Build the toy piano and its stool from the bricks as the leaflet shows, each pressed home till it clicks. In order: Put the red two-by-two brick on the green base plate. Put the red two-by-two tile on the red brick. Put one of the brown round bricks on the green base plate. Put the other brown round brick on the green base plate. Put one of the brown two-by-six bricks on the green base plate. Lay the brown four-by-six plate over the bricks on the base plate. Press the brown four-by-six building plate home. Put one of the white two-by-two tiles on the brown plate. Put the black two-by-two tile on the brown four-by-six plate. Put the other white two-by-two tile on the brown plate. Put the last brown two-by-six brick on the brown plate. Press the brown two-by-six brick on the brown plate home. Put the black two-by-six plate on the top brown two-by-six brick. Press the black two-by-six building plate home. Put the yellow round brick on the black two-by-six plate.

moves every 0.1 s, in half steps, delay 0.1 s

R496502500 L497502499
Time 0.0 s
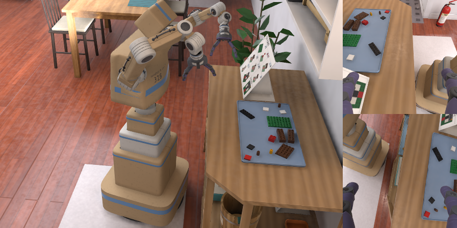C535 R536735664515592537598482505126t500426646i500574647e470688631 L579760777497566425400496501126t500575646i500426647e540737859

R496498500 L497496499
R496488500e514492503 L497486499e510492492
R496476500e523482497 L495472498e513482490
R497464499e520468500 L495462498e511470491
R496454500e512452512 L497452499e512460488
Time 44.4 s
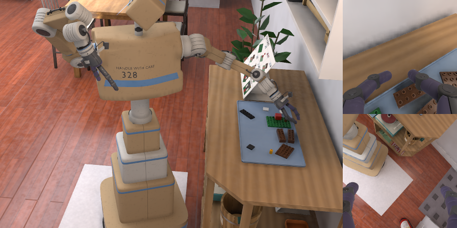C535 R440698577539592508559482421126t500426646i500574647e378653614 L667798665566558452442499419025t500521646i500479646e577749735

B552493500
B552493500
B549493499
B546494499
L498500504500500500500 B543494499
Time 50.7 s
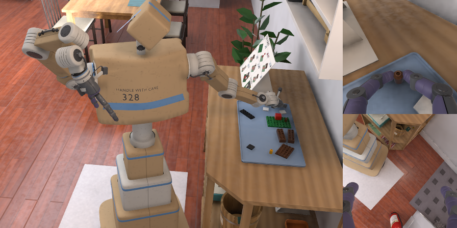C535 R446698530539592508559482421126t500426646i500574647e384653565 L663819734547558567582499443010t500511646i500484646e575762680

L496484494
L489468484
L475462461
L464464437
L457472419
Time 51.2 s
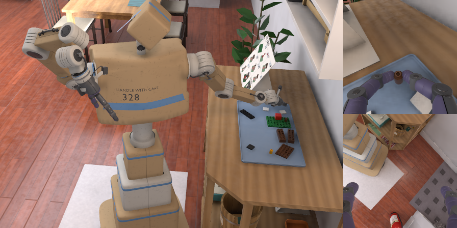C535 R446698530539592508559482421126t500426646i500574647e384653565 L661813730547557567582499443009t500511645i500485646e569764683

L455480413
L453490412
L453498414e509472530
L453514418
L460526427
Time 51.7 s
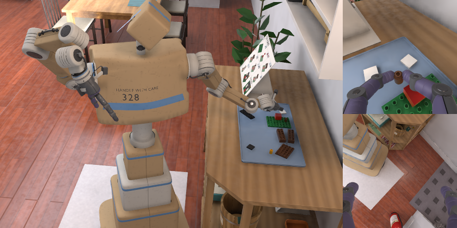C535 R446698530539592508559482421126t500426646i500574647e384653565 L650807707548557567582499443009t500511645i500485646e563763688

L472536453
L487540480
L496528496
hold
hold
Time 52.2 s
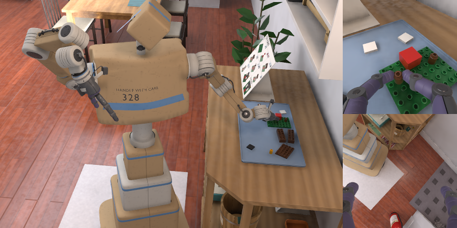C535 R446698530539592508559482421126t500426646i500574647e384653565 L644815696547557567582499443009t500511645i500485646e567762686

L498500502
hold
L500502504
L502502504
L500504504
L498506502
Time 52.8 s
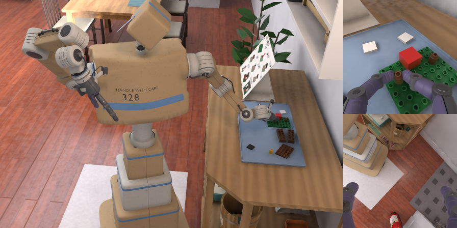C535 R446698530539592508559482421126t500426646i500574647e384653565 L644815697547557567582499443009t500511645i500485646e566762686

L498508502
L500508502
L498508502
L498508502
L498510502
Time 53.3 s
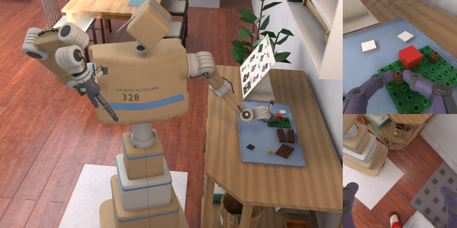C535 R445698530539592508559482421126t500426646i500574647e384653565 L644817697547557567582499443009t500511645i500485646e566763685

L498510504
L498510504
L496512504
L496514504
L496516504
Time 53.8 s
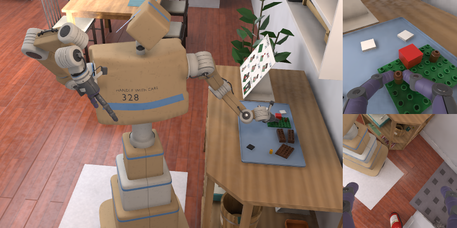C535 R445698530539592508559482421126t500426646i500574647e384653565 L644818697547557567582499443009t500511645i500485646e565764684

L500504502500500500500
hold
hold
hold
hold
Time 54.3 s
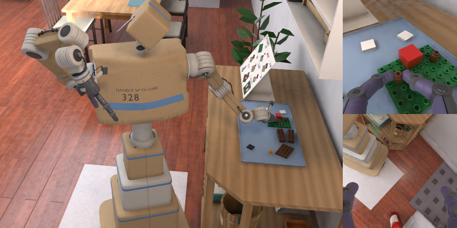C535 R445698530539592508559482421126t500426646i500574647e384653565 L644817697547557567582499443009t500511645i500485646e565764684

hold
L498502502498500502500t500487494i500519492
L498500500t500496498i500506498
L498500500500500500500t500501500i500499500
L498498500t500503500i500497500
L500482498498498500500t500506500i500495500
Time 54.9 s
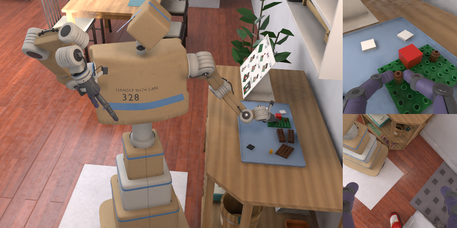C535 R446698530539592508559482421126t500426646i500574647e384653565 L644817697547557567582499443013t500513646i500483646e565764685

L506464490496496502500t500515500i500488500
L519462465488490504500t500512500i500490500
L530474441480482509500t500507500i500495500
L538486427476476511500
L539494425476476513500
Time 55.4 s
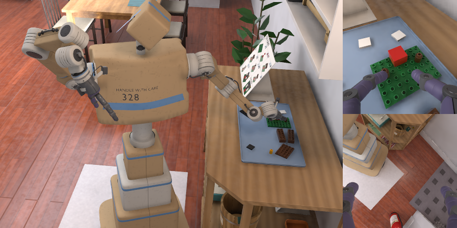C535 R445698530539592508559482421126t500426646i500574647e384653565 L649810687538566565587498451037t500527646i500473646e573761682

L538500429476476511500
L538502429476476511500
L538506427476478511500
L536508429476478511500
L530510441480482507500
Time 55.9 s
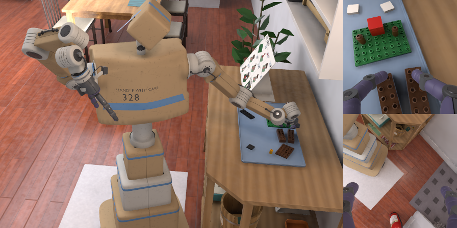C535 R446698530539592508559482421126t500426646i500574647e384653565 L659811667517582555596500472037t500527646i500473646e588761658

L519510459484488505500
L509506480
hold
hold
hold
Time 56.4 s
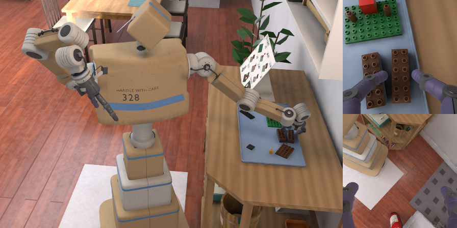C535 R445698530539592508559482421126t500426646i500574647e384653565 L662813660510587549598501480037t500527646i500473646e594756644

hold
hold
L496500502
hold
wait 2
L500510504500498500500
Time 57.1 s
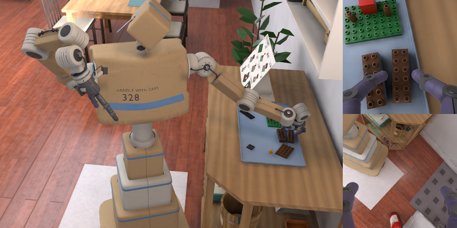C535 R446698530539592508559482421126t500426646i500574647e384653565 L662813660510587549598500479037t500527646i500473646e594756645

L500518504
L500516502
L498508500
hold
hold
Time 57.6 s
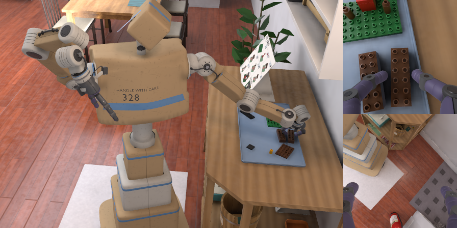C535 R446698530539592508559482421126t500426646i500574647e384653565 L663816660509587549598501480037t500527646i500473646e594756643

hold
Lt500489500i500511500
hold
Lt500489500i500511500
Lt500499499i500502499
Lt500493498i500510497
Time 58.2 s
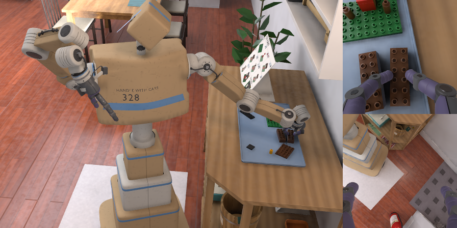C535 R445698530539592508559482421126t500426646i500574647e384653565 L663815660510587549598500480017t500516646i500482647e594756643

Lt500493497i500511496
Lt500492498i500512496
Lt500493497i500513495
Lt500492497i500514495
Lt500491496i500516494
Li500517493
Lt500490496i500518493
Lt500489495i500519492
Lt500488495i500521492
Lt500487495i500522491
L498488502t500486494i500523490
L498466504500504498500t500485493i500524489e499502530
L494454512500514500500t500490496i500517493
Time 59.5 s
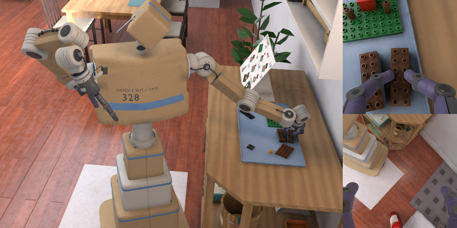C535 R446698530539592508559482421126t500426646i500574647e384653565 L662814660509587549598501480015t500514645i500483646e594756643

L491456520498526502500t500491496i500515494
L487470526498534504500t500490496i500517493
L487484528498538504500t500488495i500520491
L489492528498540502500t500486494i500522490
L489496528498540502500t500488495i500520492
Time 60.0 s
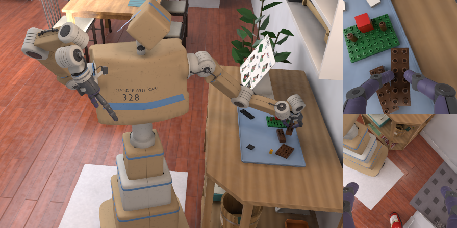C535 R445698530539592508559482421126t500426646i500574647e384653565 L661805665520588544590501457015t500515645i500483646e589760658

L487500528498538502500t500493497i500512495
L487502528500538504500t500494498i500511496
L487502528500538502500
L489504530500538502500
L487506530498540502500
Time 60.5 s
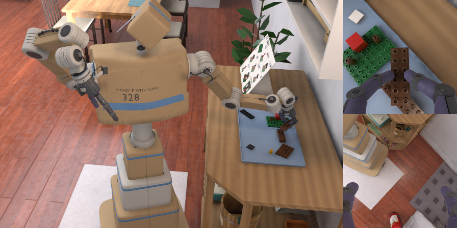C535 R445698530539592508559482421126t500426646i500574647e384653565 L658805671531589533569502428015t500515645i500483646e578767664

L489506528498540502500
L489506528498538502500
L489506528500538502500
L489508528500538502500
L489510530498540502500t500492497i500513495
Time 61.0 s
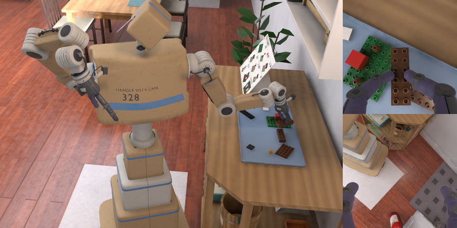C535 R446698530539592508559482421126t500426646i500574647e384653565 L656806679539590519539502408015t500515646i500484646e571773658

L489510530498540502500t500490496i500516493
L487512528500538502500t500488495i500518492
L489514526500536502500t500487494i500521491
L491516524500532504500t500485493i500523489
L493512518500524502500i500524488
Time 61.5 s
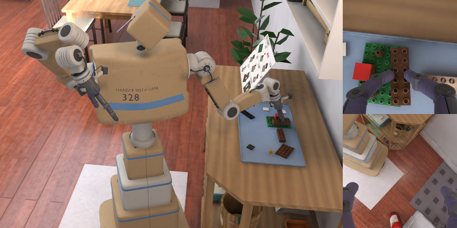C535 R446698530539592508559482421126t500426646i500574647e384653565 L654809685541591503505501400014t500515646i500484646e573773650

Lt500487494i500521490
L496502502t500492497i500513495
Lt500494498i500511496
hold
L498502502498500498500
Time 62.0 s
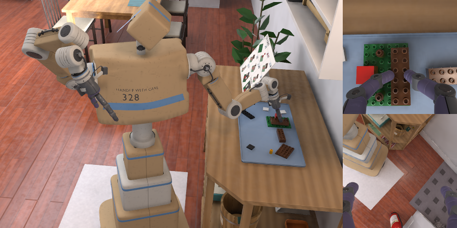C535 R445698530539592508559482421126t500426646i500574647e384653565 L653811687540592499494501400015t500515646i500484646e575772650

L498506500496500494500
L498508498496500492500
L496510500
L496512502
L498512502
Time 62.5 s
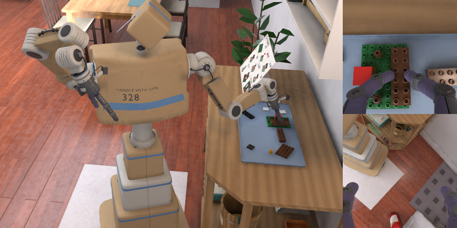C535 R446698530539592508559482421126t500426646i500574647e384653565 L653812687543590497494499400015t500515646i500484646e575772647

L498510500
L498514500t500492497i500512495
L496518500t500491496i500514494
L496522498t500489495i500517493
L496526498498500502500t500487495i500519492
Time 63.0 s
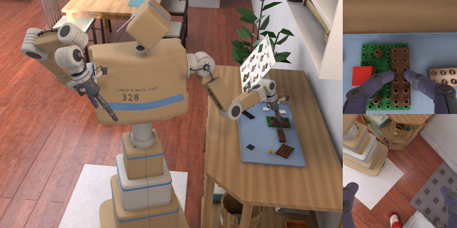C535 R445698530539592508559482421126t500426646i500574647e384653565 L653813687544590497494500400015t500515646i500484646e575772647

L494528498t500485494i500522491
L494532498t500484493i500524489
L494538496
L494542496
L494542496
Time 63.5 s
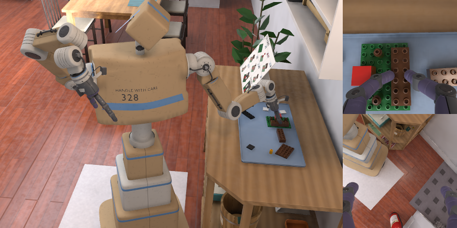C535 R445699530539592508559482421126t500426646i500574647e384653565 L653814687545589498494500400015t500515645i500484646e575772647

L492544496
L502506502500500500500
hold
hold
hold
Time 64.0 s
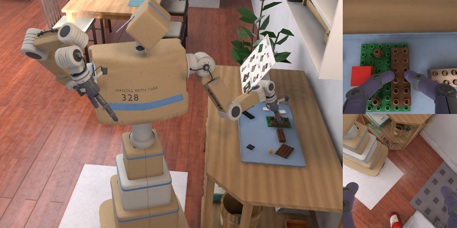C535 R446698530539592508559482421126t500426646i500574647e384653565 L653814687546589498494500400015t500515645i500484646e575772646

hold
hold
L500504502
L500502502
L500500502
hold
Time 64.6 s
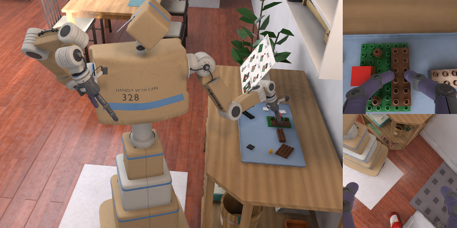C535 R445698530539592508559482421126t500426646i500574647e384653565 L653814687545589498494500400015t500515645i500484646e575772646

Lt500486494i500520491
Lt500491497i500513495
Lt500493498i500510496
Lt500497499i500506498
Lt500504500i500499500
Lt500508501i500494501
Lt500508501i500493501
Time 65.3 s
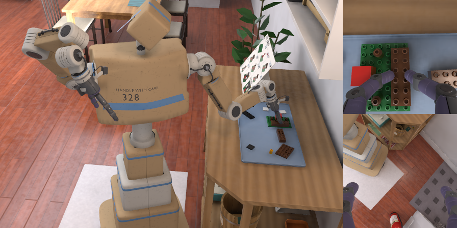C535 R446698530539592508559482421126t500426646i500574647e384653565 L653814687545589498494500400017t500517645i500483646e575772646

Lt500506501
Lt500502500
Li500499500
hold
L498500502
L498496502
L498488502
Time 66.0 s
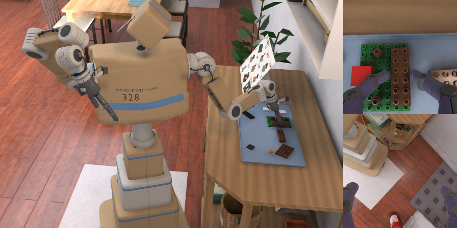C535 R446698530539592508559482421126t500426646i500574647e384653565 L653814687545589498494500400030t500524646i500477647e575772646

L498480500
L498478500
L498480502
L498488502
hold
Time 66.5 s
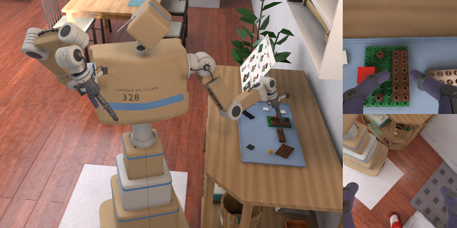C535 R446698530539592508559482421126t500426646i500574647e384653565 L653809687545589498494501400030t500524646i500477647e575772647

hold
hold
L497502480500488500500t500512500i500488500
L495502456500476500500t500523500i500477500
L492502436500470498500t500522500i500478500
L492502428500466496500
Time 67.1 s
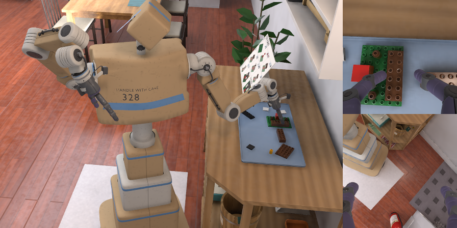C535 R446698530539592508559482421126t500426646i500574647e384653565 L653808683545589502503501400052t500536646i500467647e572774646

L491502424500464496500
L493504424500462496500
L493506422500462498500
L491506420500462498500
L491506422500464498500
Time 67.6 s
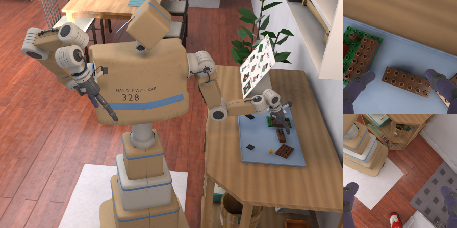C535 R445698530539592508559482421126t500426646i500574647e384653565 L651809663544588518536502407079t500548646i500453647e562777658

L491506424498464498500
L491506424498464498500
L491508424500464500500
L493508424500464500500
L496510428498464498500
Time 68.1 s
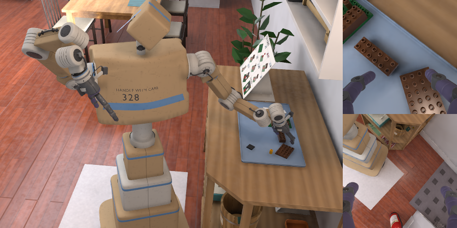C535 R446698530539592508559482421126t500426646i500574647e384653565 L649811643538586534565501424079t500548646i500453647e578767663

L496518444498472498500
L497524462498482498500
L495518482498492500500
L498506496
hold
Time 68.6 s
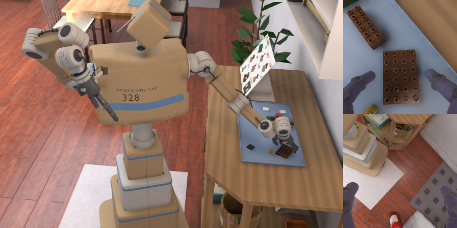C535 R446698530539592508559482421126t500426646i500574647e384653565 L648816631531586541580500440079t500548646i500453647e584765651

L500500502500500500500
hold
hold
L498510502t500493500i500505500
L498520502500498498500t500487500i500511500
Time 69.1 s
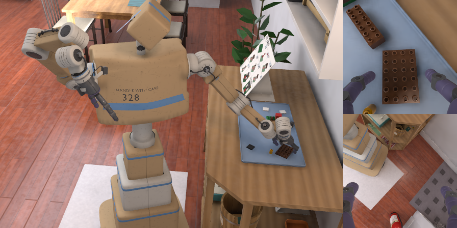C535 R446698530539592508559482421126t500426646i500574647e384653565 L648816631530586541580500440079t500548646i500453647e585765650

L498518502i500511500
L498510502t500489500i500512500
Lt500490500i500512500
Lt500497499i500506499
Lt500493498i500511497
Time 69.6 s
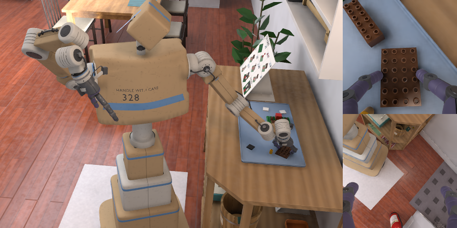C535 R445698530539592508559482421126t500426646i500574647e384653565 L648819631531586541581500441050t500533647i500466647e583766649

Lt500491498i500513497
Li500513497
Lt500491498i500514497
Lt500490498i500515497
Li500517496
Lt500489498i500518496
Lt500488497i500520495
L498500500
L498482500t500487497i500522494
L498462506500502500500
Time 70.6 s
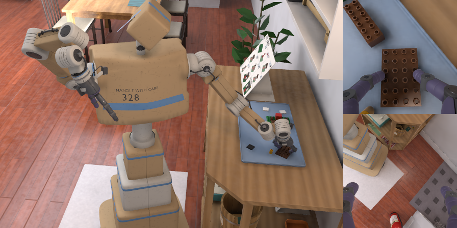C535 R446698530539592508559482421126t500426646i500574647e384653565 L648818631531586541581500441044t500529646i500468647e583766649

L501456530500514502500
L502464558500526502500
L504478572498532502500
L505488578498536502500
L507494578500538502500
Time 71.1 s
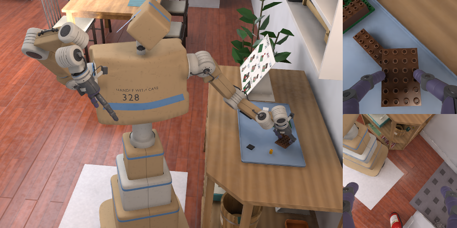C535 R445698531539592508559482421126t500426646i500574647e384653565 L649809642537587534568500426044t500530646i500469647e582765662

L507498578500536502500
L507500578500534500500
L507500578502534500500
L507500580502536500500
L507502580502538500500
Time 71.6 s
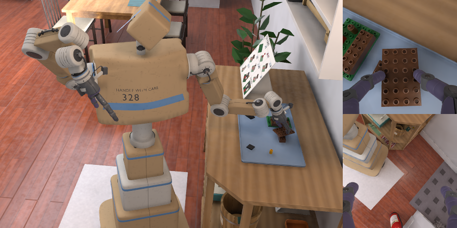C535 R445698530539592508559482421126t500426646i500574647e384653565 L651808662544588520540500408044t500529646i500469647e565775661

L505504580500538502500
L505504578500536502500
L505504576500534502500
L505504576500534502500
L504504564500530500500
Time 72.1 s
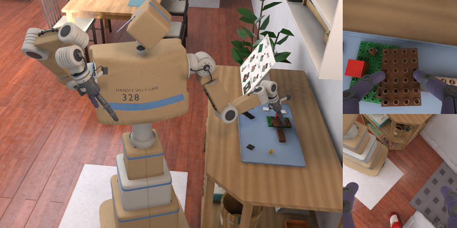C535 R446698530539592508559482421126t500426646i500574647e384653565 L653809683546589504508500400044t500530646i500469647e570775646

L504504550500524500500
L501502526500514500500
hold
hold
hold
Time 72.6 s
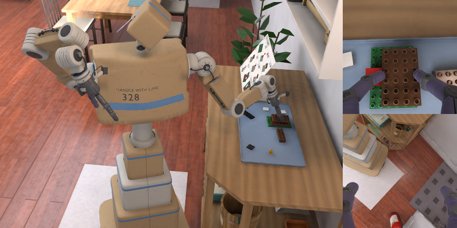C535 R445698530539592508559482421126t500426646i500574647e384653565 L654809691546589496493500400044t500530646i500469647e578770649

hold
L498504504500498498500
L496506504498498496500
L496508502
L498508500
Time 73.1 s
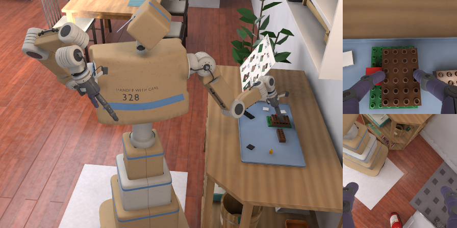C535 R446698530539592508559482421126t500426646i500574647e384653565 L654810692547588496494499400044t500530646i500469647e578770648

L498508500
L498508502
L498510502
L498512500
L498516500
